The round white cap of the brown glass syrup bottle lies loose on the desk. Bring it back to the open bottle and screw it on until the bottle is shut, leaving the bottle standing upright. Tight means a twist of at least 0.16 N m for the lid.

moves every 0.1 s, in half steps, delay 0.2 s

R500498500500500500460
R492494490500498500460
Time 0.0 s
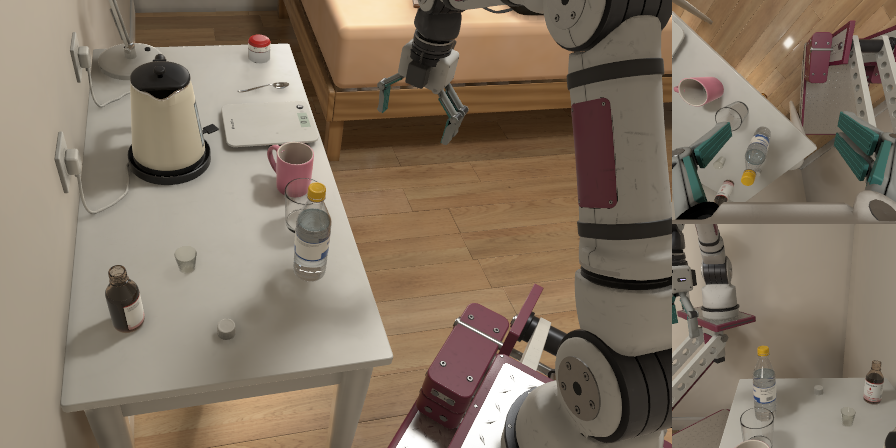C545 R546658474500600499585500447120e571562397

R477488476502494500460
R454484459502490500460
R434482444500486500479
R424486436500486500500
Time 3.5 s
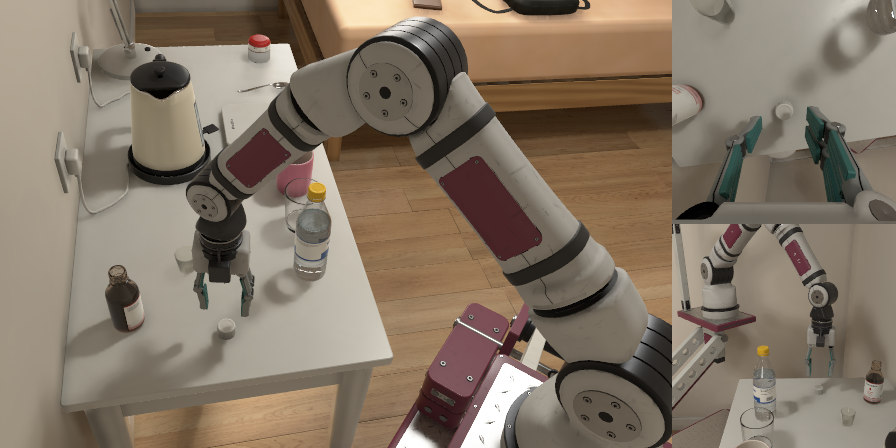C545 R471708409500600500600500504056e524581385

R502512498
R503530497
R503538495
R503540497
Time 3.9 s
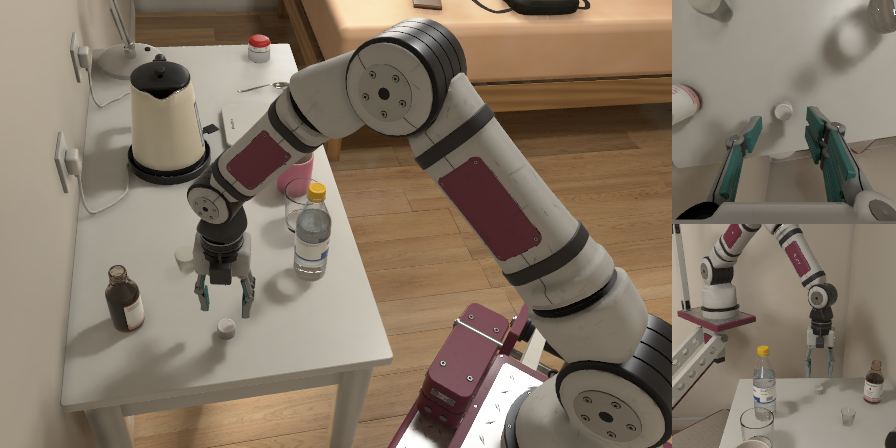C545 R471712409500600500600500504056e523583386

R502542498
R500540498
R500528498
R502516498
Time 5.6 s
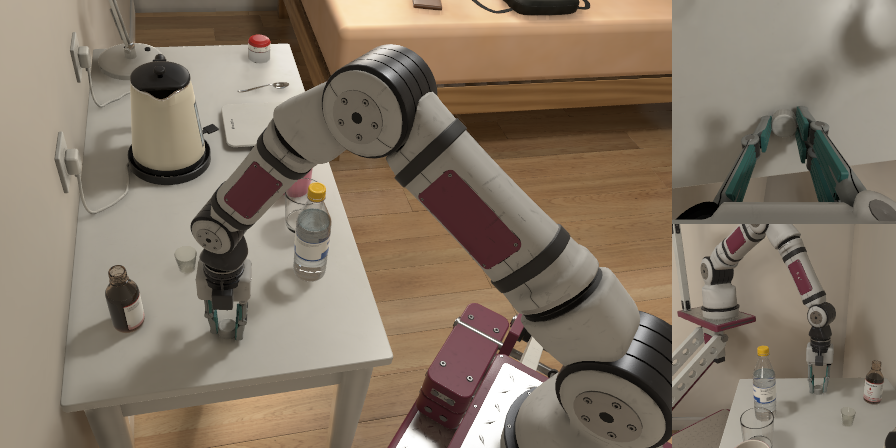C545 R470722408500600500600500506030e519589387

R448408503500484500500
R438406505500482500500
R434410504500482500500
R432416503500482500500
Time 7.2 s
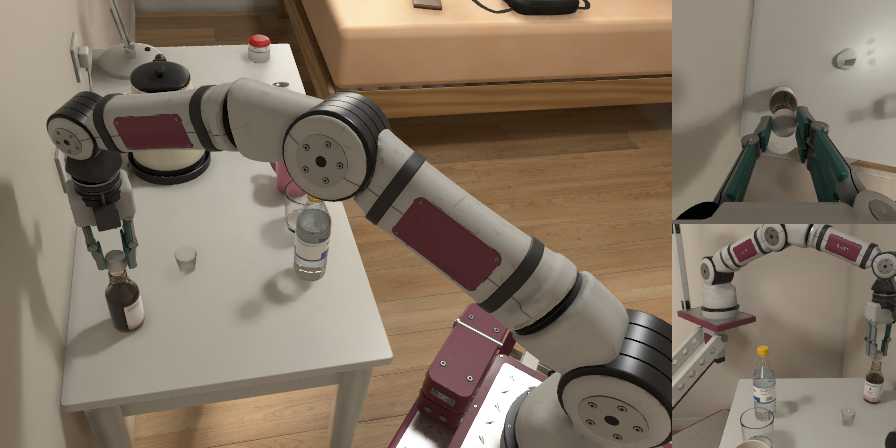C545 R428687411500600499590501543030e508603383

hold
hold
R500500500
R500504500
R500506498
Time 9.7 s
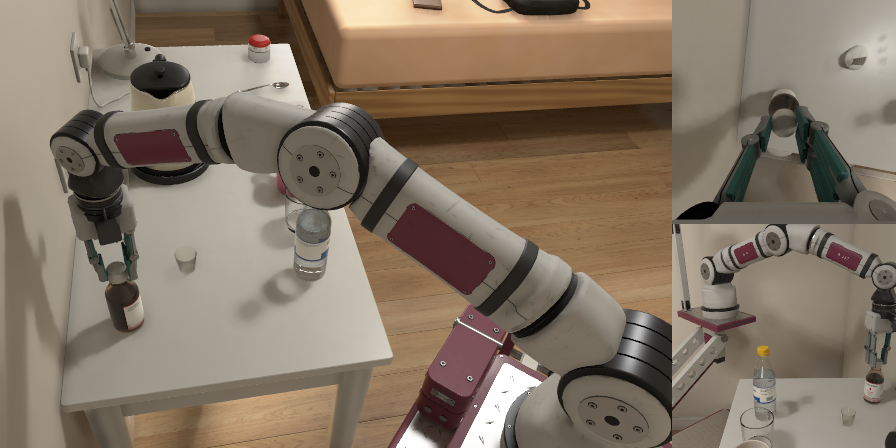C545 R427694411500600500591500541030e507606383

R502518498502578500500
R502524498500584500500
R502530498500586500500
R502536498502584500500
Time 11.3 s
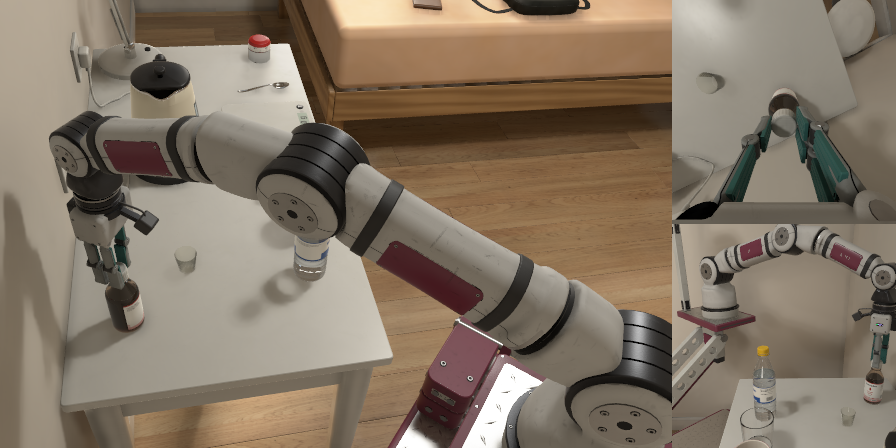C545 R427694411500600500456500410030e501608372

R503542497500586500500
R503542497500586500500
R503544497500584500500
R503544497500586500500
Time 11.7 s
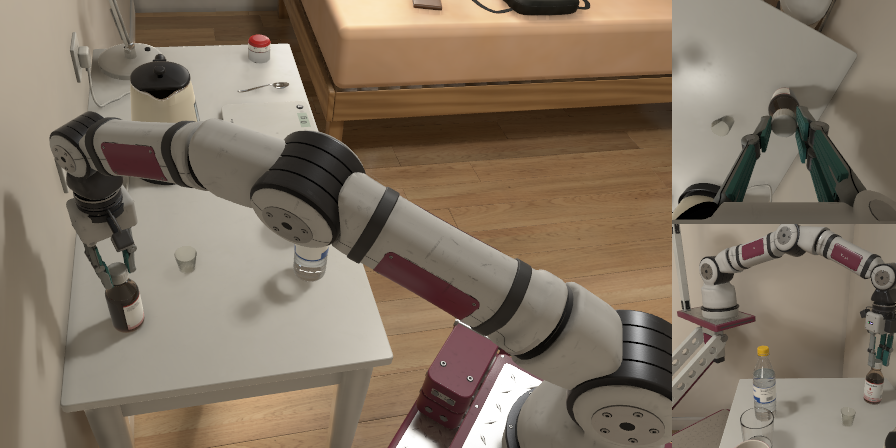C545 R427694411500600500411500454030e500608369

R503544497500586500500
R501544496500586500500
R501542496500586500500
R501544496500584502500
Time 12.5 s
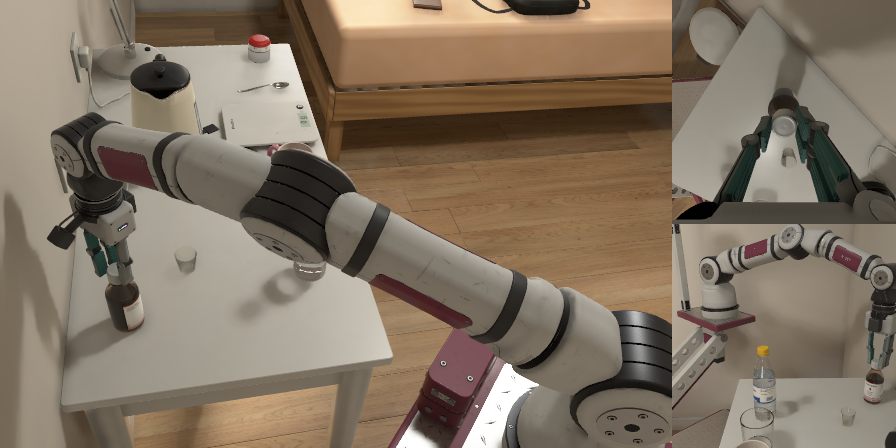C545 R428695411500600500426500568030e498611365

R501544496498538502500
R501544496498526500500
R502542498500518500500
R502542498500516500500
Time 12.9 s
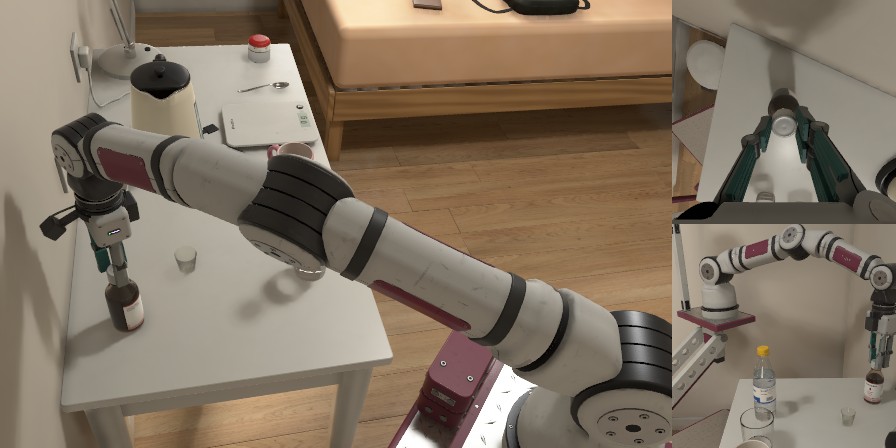C545 R427695411500600500448500585030e498611364

R502544498498516500500
R500498500500496500500
hold
hold
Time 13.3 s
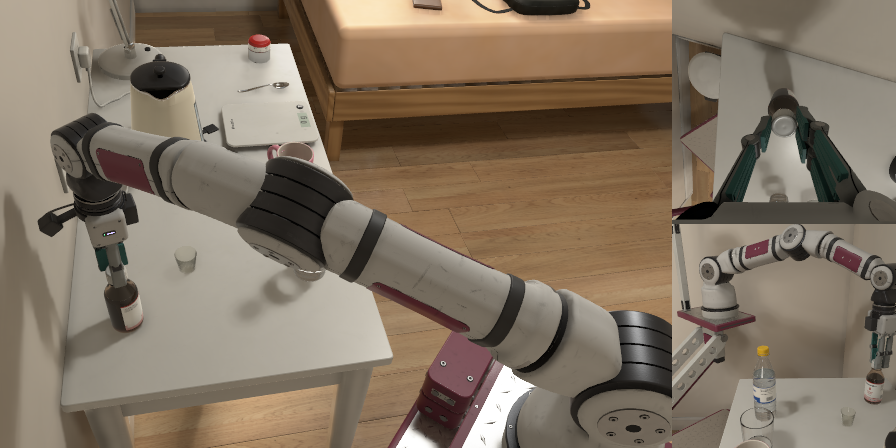C545 R427695411500600500455500590030e498610363

hold
hold
R502492498500500500535
R502486498
R502482500
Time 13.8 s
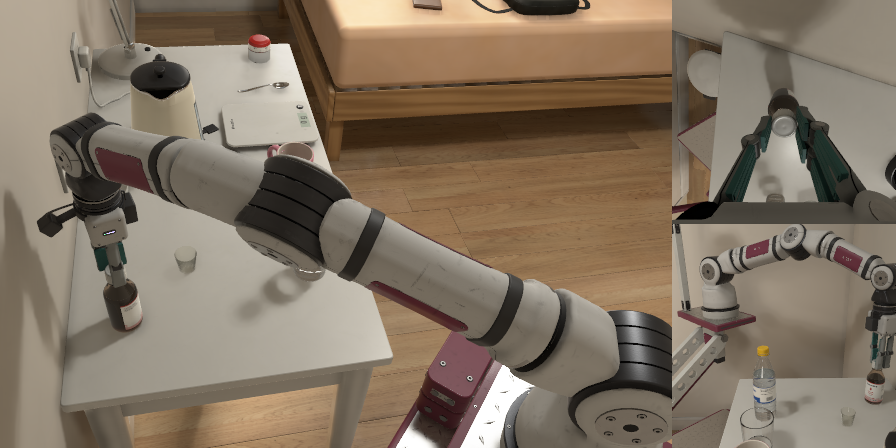C545 R427695411500600500452500588030e498610363

R502482500
R502472500
R502456498
R502438498
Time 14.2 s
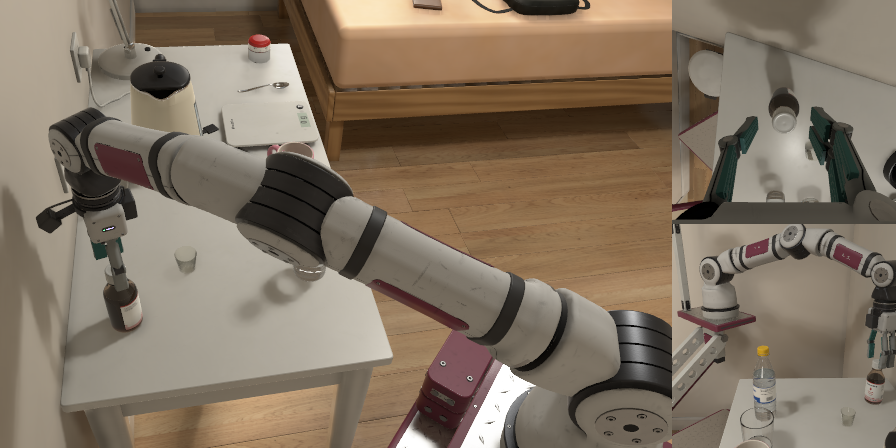C545 R427692411500600500452500588066e498608363

R502426498
R502422500
R502428500
R502444498
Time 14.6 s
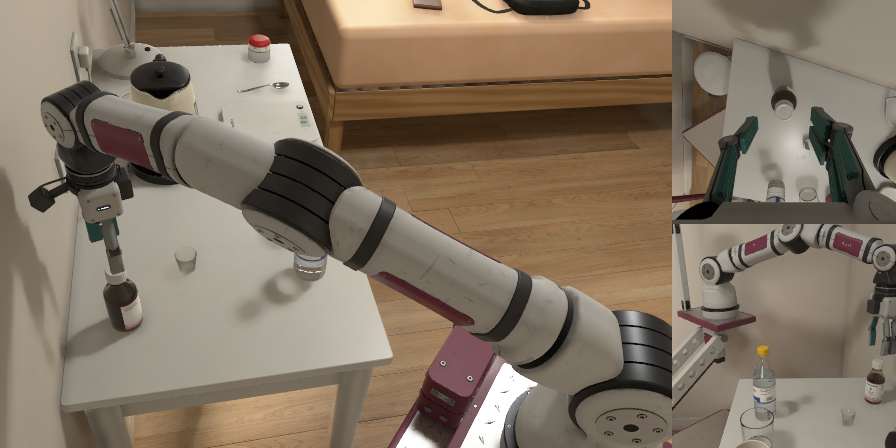C545 R427678411499600500452499588066e500603363

R502460498
R502478500
hold
hold
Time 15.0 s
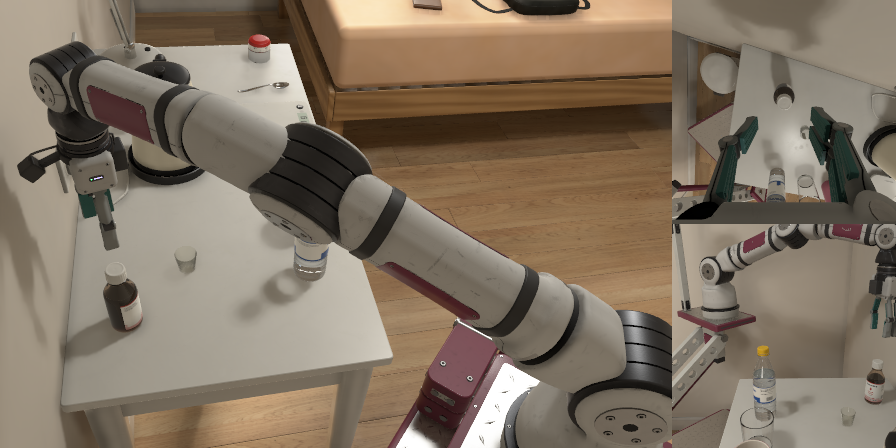C545 R427668411499600500452500588066e502600364

hold
hold
hold
hold
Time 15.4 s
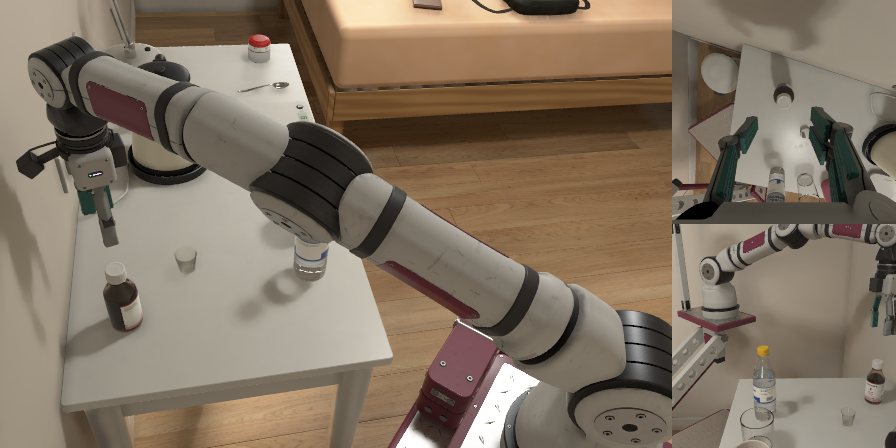C545 R427667411500600500452500588066e502601364

hold
hold
hold
hold
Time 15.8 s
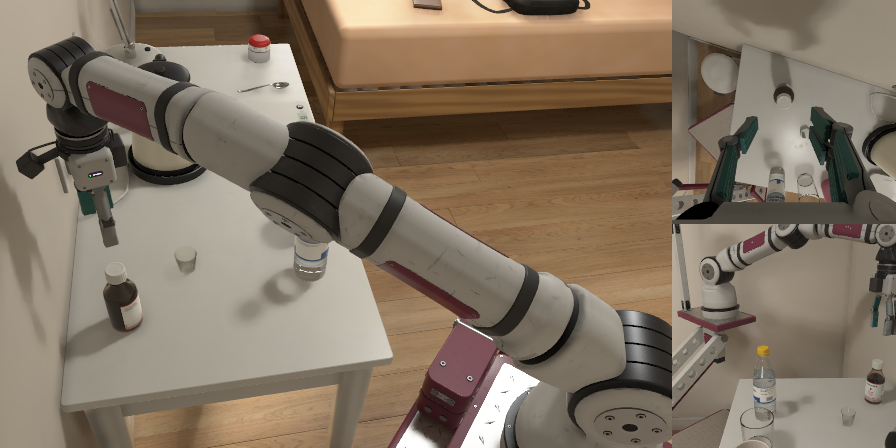C545 R427667411500600500452500588066e502601364

done
